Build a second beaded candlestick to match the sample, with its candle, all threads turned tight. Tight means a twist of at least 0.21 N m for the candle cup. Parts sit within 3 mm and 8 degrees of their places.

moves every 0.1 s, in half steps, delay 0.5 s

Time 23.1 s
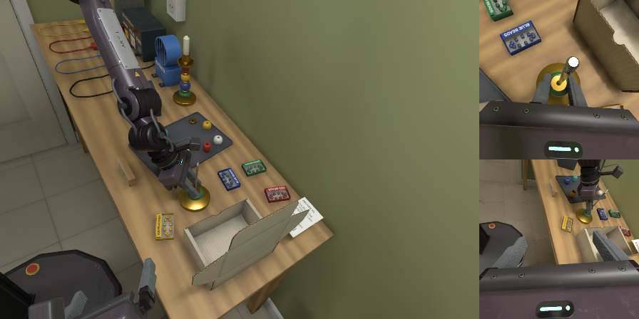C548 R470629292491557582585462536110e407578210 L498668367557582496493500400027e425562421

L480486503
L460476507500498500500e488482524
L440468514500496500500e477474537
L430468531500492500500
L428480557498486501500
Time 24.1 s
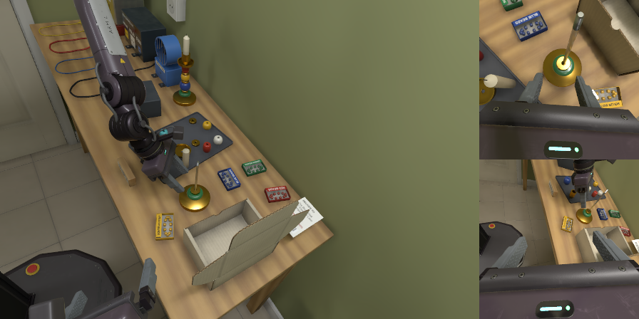C548 R470629291491557582585462536110e407578210 L486662370556583498496501400054e419557429

L444502584500478500500
L451502571500482500500e461480517
L465500549500486500500
L483500527500492500500
hold
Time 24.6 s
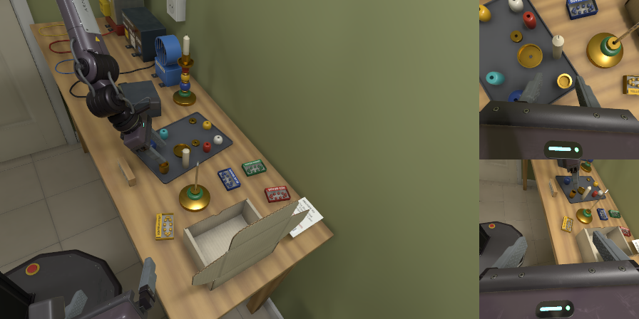C548 R470629292491557582585462536110e407578210 L469662393555583509517500401054e403552441

hold
L498498499
hold
L498504501
L498514499
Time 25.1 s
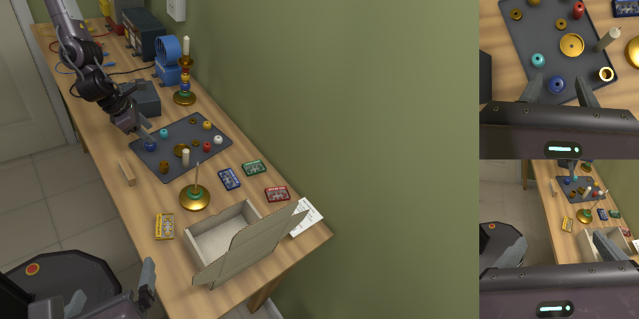C548 R470629292491557582585462536110e408578210 L458662410553583517532500405054e393547445

L498528499
L499542498
L500546500
L498542499
L498532499
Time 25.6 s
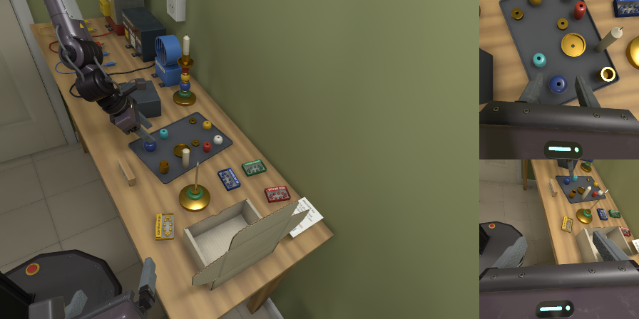C548 R470629292491557582585462536110e408578210 L458662410552583517532500405054e393547445

L496522499
L496512499
L498504499
hold
hold
